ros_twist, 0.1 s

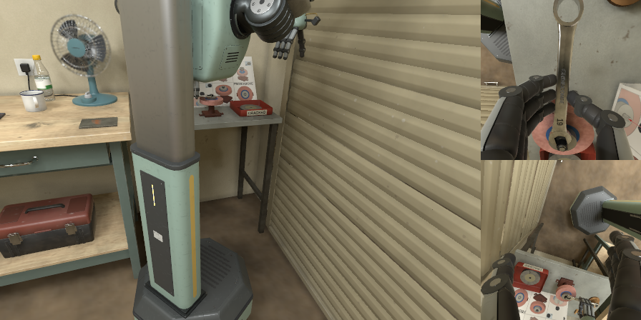R 384 -175 1216, -1 0 -100, -99 16 1, 126, tips 0 -75 145, 23 74 147, 0 74 147, -23 74 147. L 371 336 963, -4 -3 -100, 62 79 -5, 13, tips 0 17 144, 23 -14 146, 0 -14 147, -23 -14 147. Base. Camera -644 -625 1326, 75 47 -46, 56 -83 6

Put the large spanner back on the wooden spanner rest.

right_twist: {linear: {x: 0.004, y: -0.001, z: -0.001}, angular: {x: 0.00, y: 0.00, z: 0.00}}
right_gripper: {position: 0.126}
right_thumb: {thumb_x: 0.000, thumb_y: 0.000, thumb_z: 0.000}
right_index: {index_x: 0.000, index_y: 0.000, index_z: 0.000}
right_middle: {middle_x: 0.000, middle_y: 0.000, middle_z: 0.000}
right_ring: {ring_x: 0.000, ring_y: 0.000, ring_z: 0.000}
left_twist: {linear: {x: -0.043, y: 0.018, z: 0.038}, angular: {x: 0.00, y: 0.00, z: 0.00}}
left_gripper: {position: 0.001}
left_thumb: {thumb_x: 0.000, thumb_y: 0.000, thumb_z: 0.000}
left_index: {index_x: 0.000, index_y: 0.000, index_z: 0.000}
left_middle: {middle_x: 0.000, middle_y: 0.000, middle_z: 0.000}
left_ring: {ring_x: 0.000, ring_y: 0.000, ring_z: 0.000}
cmd_vel: {linear: {x: 0.000, y: 0.000}, angular: {z: 0.00}}
